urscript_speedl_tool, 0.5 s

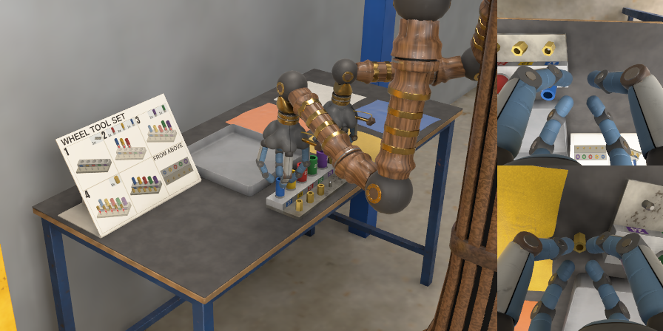R 274 1108 2168, -8 100 4, -95 -6 -29, 30, tips 0 -25 179, 25 0 179, 0 25 178, -25 0 179. L 91 1022 1841, -8 100 4, 13 5 -99, 36, tips 0 28 179, 28 0 179, 0 -28 179, -28 0 179. Base. Camera 1166, 0 47 88, 100 0 0

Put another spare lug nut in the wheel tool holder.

speedl(in_tool([0.000, -0.001, 0.021, 0.00, 0.00, 0.00]), a=5) # right
rq_move(215) # right
set_thumb([0.000, 0.000, 0.000]) # right
set_index([0.000, 0.000, 0.000]) # right
set_middle([0.000, 0.000, 0.000]) # right
set_ring([0.000, 0.000, 0.000]) # right
speedl(in_tool([0.000, 0.001, 0.000, 0.00, 0.00, 0.00]), a=5) # left
rq_move(208) # left
set_thumb([0.000, 0.000, 0.000]) # left
set_index([0.000, 0.000, 0.000]) # left
set_middle([0.000, 0.000, 0.000]) # left
set_ring([0.000, 0.000, 0.000]) # left
set_base([0.000, 0.000, 0.000])
